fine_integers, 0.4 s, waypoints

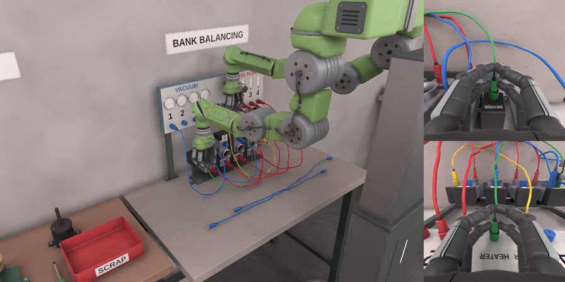R 645 -11 1059, -2 0 -100, -4 100 0, 0, tips 18 -3 147, 18 8 146, -18 12 146, -18 -11 146. L 550 223 898, -2 0 -100, 0 100 0, 0, tips 19 4 147, 18 -5 147, -18 -12 146, -18 11 146. Base. Camera -440 892 1590, 73 -52 -43, -59 -81 -3
64472,-1071,105881,658,-31239,5,0,1822,-346,14663,1842,815,14648,-1842,1154,14581,-1842,-1120,14570,55027,22265,89774,-11,-31253,-44,0,1904,428,14664,1842,-485,14731,-1842,-1172,14599,-1842,1099,14619,0,0,0

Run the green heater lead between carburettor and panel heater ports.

64885,-1013,106079,559,-31450,37,63,1838,2444,12789,1842,-3056,11967,-1842,-2531,12217,-1842,2486,12206,55500,22215,89987,129,-31452,-9,0,1877,-2358,12814,1842,3463,11811,-1842,2618,12136,-1842,-2596,12219,0,-2,-1
